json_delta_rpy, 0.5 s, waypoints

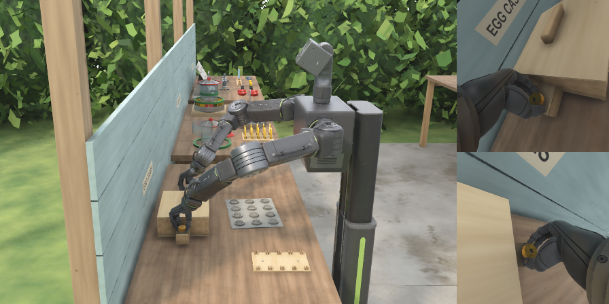R 563 -216 63, 0 0 -100, 76 -64 0, 26, tips 12 20 104, 20 59 105, 4 59 105, -8 33 53, -18 33 48. L 561 119 63, 0 0 -100, -79 61 0, 26, tips 15 -19 105, 19 -57 105, 5 -58 105, -8 -33 53, -18 -33 48. Base. Camera 437 1704 882, -3 -95 -32, -100 3 0

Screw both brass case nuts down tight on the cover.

{"right": {"position": {"x": 0.5, "y": -0.3, "z": 0.6}, "rotation": {"roll": -0.2, "pitch": 0.0, "yaw": 2.7}, "grip": 0.32, "thumb": {"thumb_x": 0.9, "thumb_y": 2.2, "thumb_z": -1.0}, "index": {"index_x": 0.2, "index_y": 0.9, "index_z": -0.1}, "middle": {"middle_x": 0.9, "middle_y": 1.4, "middle_z": -0.1}, "ring": {"ring_x": 0.0, "ring_y": 0.1, "ring_z": 0.1}, "little": {"little_x": 0.0, "little_y": 0.0, "little_z": 0.2}}, "left": {"position": {"x": 0.2, "y": 0.2, "z": 0.2}, "rotation": {"roll": -0.1, "pitch": 0.0, "yaw": 2.5}, "grip": 0.35, "thumb": {"thumb_x": -1.1, "thumb_y": 0.3, "thumb_z": -0.5}, "index": {"index_x": 0.1, "index_y": -0.5, "index_z": 0.0}, "middle": {"middle_x": 0.0, "middle_y": -1.4, "middle_z": 0.1}, "ring": {"ring_x": 0.0, "ring_y": 0.0, "ring_z": 0.1}, "little": {"little_x": 0.5, "little_y": 0.0, "little_z": 0.1}}, "base": {"forward": -0.1, "left": 0.0, "turn_left": 0.0}}
